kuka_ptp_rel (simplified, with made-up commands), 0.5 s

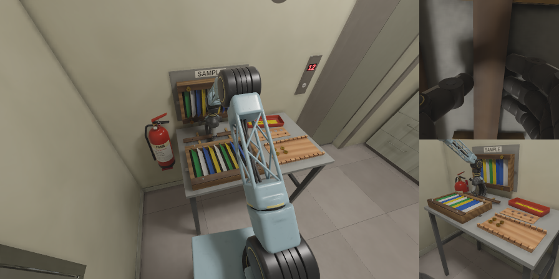R joints -5 49 -3 81 2 49 -4, 844 50 27, 0 0 -100, 99 10 0, 37, tips 0 -32 176, 30 28 179, 0 28 178, -30 29 178. Torso joints 487. Base. Camera 21 191 795, 71 -10 -70, -15 -99 0

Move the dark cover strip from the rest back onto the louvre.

GRIP(18.0)
SET_thumb({thumb_x 0.0, thumb_y 17.3, thumb_z -5.9})
SET_index({index_x 0.0, index_y -9.7, index_z -3.3})
SET_middle({middle_x 0.0, middle_y -8.4, middle_z -3.2})
SET_ring({ring_x 0.0, ring_y -8.9, ring_z -2.8})
